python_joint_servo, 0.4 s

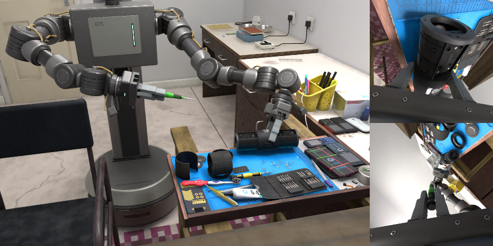R joints 96 9 -117 66 14 22 -138, 685 132 230, 19 96 -22, -52 -10 -85, 16. L joints 62 13 49 47 6 -99 -150, 719 486 49, 43 -45 -78, 84 -13 53, 69. Torso joints 573. Camera 1620 47 611, -88 15 -46, 18 98 -3
right.servo_j([1.675, 0.151, -2.045, 1.157, 0.248, 0.384, -2.415])
right.gripper.move(0.016)
left.servo_j([1.091, 0.229, 0.862, 0.821, 0.108, -1.723, -2.620])
left.gripper.move(0.069)
torso.move(0.573)

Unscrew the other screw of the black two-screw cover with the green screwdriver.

right.servo_j([1.674, 0.150, -2.045, 1.156, 0.249, 0.385, -2.416])
right.gripper.move(0.000)
left.servo_j([1.083, 0.230, 0.874, 0.810, 0.101, -1.708, -2.624])
left.gripper.move(0.050)
